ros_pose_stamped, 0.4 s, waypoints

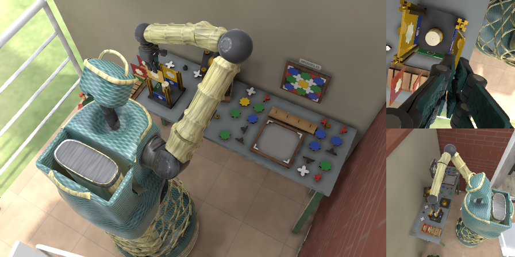R 450 109 275, 1 0 -100, -100 4 -1, 3. Base. Camera -401 -694 1678, 40 29 -87, 49 -87 -6
pose: {position: {x: 0.4497, y: 0.1086, z: 0.2753}, orientation: {x: -0.692, y: 0.722, z: -0.002, w: 0.003}}
gripper: {position: 0.0031}
base: {forward: 0.0000, left: 0.0000, turn_left: 0.000}

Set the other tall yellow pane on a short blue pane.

pose: {position: {x: 0.4458, y: 0.1048, z: 0.2172}, orientation: {x: -0.688, y: 0.726, z: -0.005, w: -0.001}}
gripper: {position: 0.0000}
